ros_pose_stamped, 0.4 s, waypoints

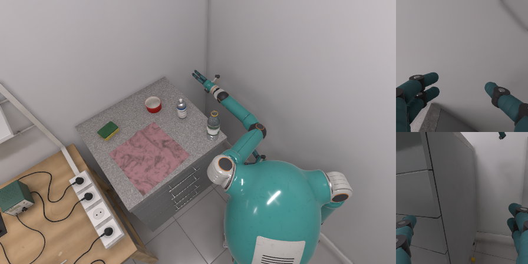R 384 84 613, 42 91 0, 91 -42 -5, 126, tips 0 -75 146, 12 74 147, -12 74 147. L 769 401 880, 72 69 -2, 40 -45 -80, 66, tips 0 42 146, 12 -41 146, -12 -41 147. Camera -299 286 1925, 53 6 -85, 10 -99 -1
right_pose: {position: {x: 0.3843, y: 0.0843, z: 0.6127}, orientation: {x: -0.606, y: -0.364, z: -0.586, w: 0.395}}
right_gripper: {position: 0.1261}
right_thumb: {thumb_x: 0.0000, thumb_y: -0.0754, thumb_z: 0.1456}
right_index: {index_x: 0.0115, index_y: 0.0742, index_z: 0.1465}
right_middle: {middle_x: -0.0115, middle_y: 0.0743, middle_z: 0.1466}
left_pose: {position: {x: 0.7693, y: 0.4005, z: 0.8799}, orientation: {x: -0.713, y: 0.060, z: -0.464, w: 0.522}}
left_gripper: {position: 0.0658}
left_thumb: {thumb_x: 0.0000, thumb_y: 0.0418, thumb_z: 0.1457}
left_index: {index_x: 0.0115, index_y: -0.0414, index_z: 0.1465}
left_middle: {middle_x: -0.0115, middle_y: -0.0406, middle_z: 0.1468}

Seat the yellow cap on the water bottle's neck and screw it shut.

right_pose: {position: {x: 0.3836, y: 0.0842, z: 0.6129}, orientation: {x: -0.605, y: -0.365, z: -0.589, w: 0.393}}
right_thumb: {thumb_x: 0.0000, thumb_y: -0.0747, thumb_z: 0.1456}
right_index: {index_x: 0.0115, index_y: 0.0735, index_z: 0.1464}
right_middle: {middle_x: -0.0115, middle_y: 0.0736, middle_z: 0.1463}
left_pose: {position: {x: 0.7609, y: 0.4037, z: 0.8859}, orientation: {x: -0.729, y: 0.042, z: -0.459, w: 0.506}}
left_gripper: {position: 0.0712}
left_thumb: {thumb_x: 0.0000, thumb_y: 0.0458, thumb_z: 0.1457}
left_index: {index_x: 0.0115, index_y: -0.0454, index_z: 0.1465}
left_middle: {middle_x: -0.0115, middle_y: -0.0446, middle_z: 0.1468}
